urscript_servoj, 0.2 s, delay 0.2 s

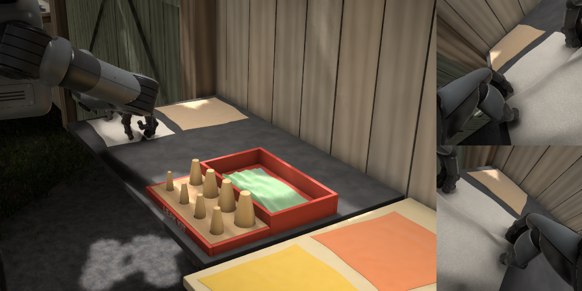R joints 65 -2 -97 89 24 -82 105, 386 244 17, 0 2 -100, 98 21 0, 37, tips 17 20 123, 26 74 124, 6 74 124, -13 40 67. L joints -49 59 5 129 20 -41 46, 349 437 17, 0 1 -100, -98 -21 0, 37, tips 17 -20 123, 26 -73 125, 6 -73 124, -13 -40 67. Torso joints 665. Base. Camera 113 -1460 722, 27 87 -40, 95 -30 0
servoj([1.1409, -0.0274, -1.6846, 1.5476, 0.4137, -1.4258, 1.8403]) # right
rq_move(156) # right
set_thumb([0.017, 0.020, 0.123]) # right
set_index([0.026, 0.074, 0.124]) # right
set_middle([0.006, 0.074, 0.124]) # right
set_ring([-0.013, 0.040, 0.067]) # right
servoj([-0.8542, 1.0211, 0.0921, 2.2581, 0.3570, -0.7083, 0.7970]) # left
rq_move(157) # left
set_thumb([0.017, -0.020, 0.123]) # left
set_index([0.026, -0.073, 0.125]) # left
set_middle([0.006, -0.073, 0.124]) # left
set_ring([-0.013, -0.040, 0.067]) # left
set_torso([0.665])
set_base([0.000, 0.000, 0.0000])

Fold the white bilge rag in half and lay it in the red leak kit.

servoj([1.1397, -0.0316, -1.6884, 1.5368, 0.4123, -1.4198, 1.8405]) # right
rq_move(203) # right
set_thumb([0.017, 0.025, 0.123]) # right
set_index([0.026, 0.070, 0.124]) # right
set_middle([0.006, 0.069, 0.125]) # right
set_ring([-0.013, 0.041, 0.067]) # right
servoj([-0.8492, 1.0252, 0.0863, 2.2521, 0.3641, -0.7095, 0.7959]) # left
rq_move(185) # left
set_thumb([0.017, -0.025, 0.123]) # left
set_index([0.025, -0.067, 0.125]) # left
set_middle([0.006, -0.067, 0.125]) # left
set_base([0.000, 0.000, 0.0001])
